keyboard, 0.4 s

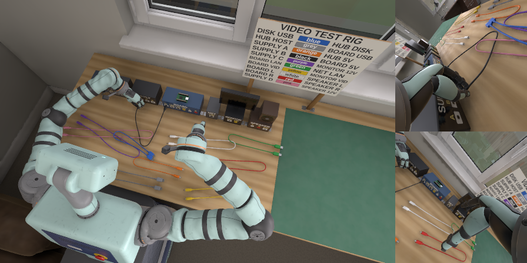R -11 737 271, 0 100 0, 26 0 96, 81, tips 13 -10 103, 18 89 104, 3 90 105. L -312 996 548, 1 100 -1, -94 1 35, 5, tips 13 -30 105, 19 -47 105, 5 -48 106. Base. Camera 1792, -1 93 38, 100 1 0

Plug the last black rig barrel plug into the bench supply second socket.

L> d4 f1 w14 x5
